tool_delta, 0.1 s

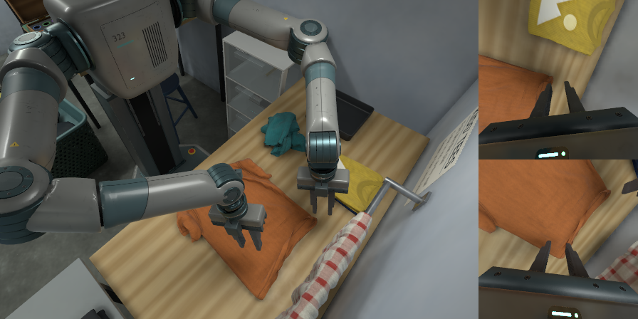R 28 718 221, 24 95 -18, 93 -28 -24, 38. L 251 733 329, 22 96 -17, 94 -25 -25, 33. Base. Camera 1608, 0 82 57, 100 0 0

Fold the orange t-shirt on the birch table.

R556480479508503478500 L504495494505503478500 B500500500
